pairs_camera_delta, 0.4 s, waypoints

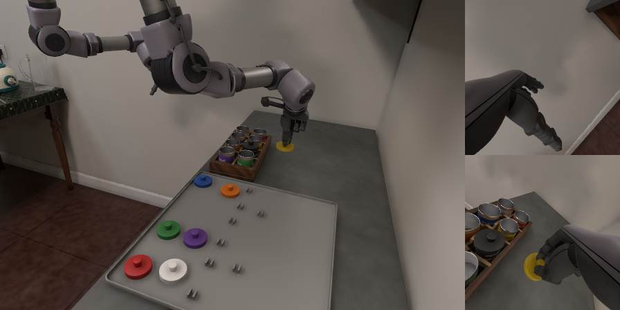R 169 -46 939, -5 88 47, 26 -44 86, 8, tips 15 34 124, 21 58 125, 5 56 125, -12 41 58, -27 39 53. L -316 -298 1314, -36 62 70, -51 50 -70, 96, tips 15 12 123, 26 -105 124, 5 -106 125, -16 -106 122, -40 -102 103. Base. Camera 503, 5 -88 -47

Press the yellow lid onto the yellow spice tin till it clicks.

R: position x=-69 y=-45 z=+55 rotation rx=+0.1 ry=+0.0 rz=-0.1 grip=-8 thumb thumb_x=+3 thumb_y=+25 thumb_z=-10 index index_x=-1 index_y=-14 index_z=-6 middle middle_x=+0 middle_y=-12 middle_z=-6 ring ring_x=+0 ring_y=+0 ring_z=-1 little little_x=+0 little_y=+1 little_z=-2 | L: position x=-1 y=-1 z=+0 rotation rx=-0.1 ry=+0.1 rz=-0.3 | base forward=+0 left=+0 turn_left=+0.0
